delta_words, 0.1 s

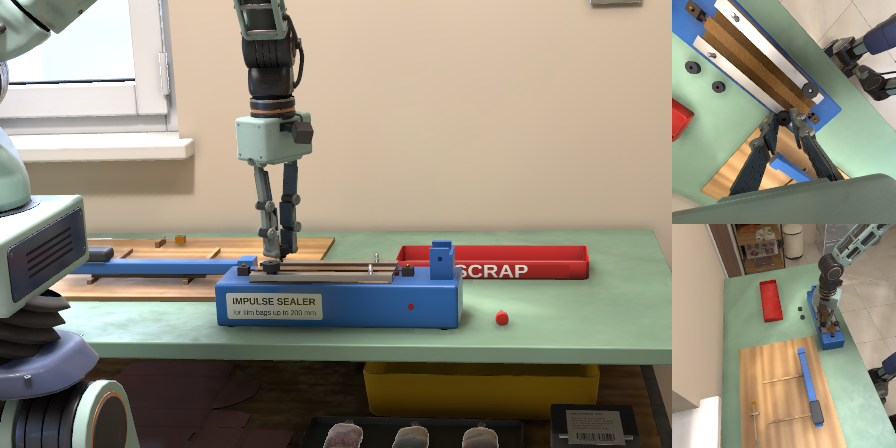R -100 396 1565, -1 100 0, -68 0 -73, 22. Base. Camera 504, -1 23 97, 100 5 0

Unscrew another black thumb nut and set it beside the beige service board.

R right 1 near 1 ccw 26 close 8 B500500500
